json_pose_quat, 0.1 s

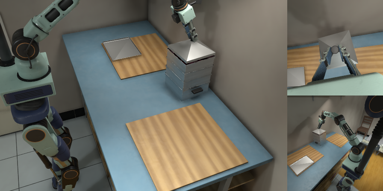R 777 -120 1176, 45 5 -89, 10 -99 0, 28. Base. Camera 118 -1148 1822, 28 71 -65, 93 -37 0
{"arm": {"position": [0.777, -0.120, 1.176], "rotation": [0.012, -0.971, -0.050, -0.234], "gripper": 0.028}, "base": [0.000, 0.000, 0.000]}

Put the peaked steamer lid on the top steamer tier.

{"arm": {"position": [0.776, -0.120, 1.166], "gripper": 0.000}}
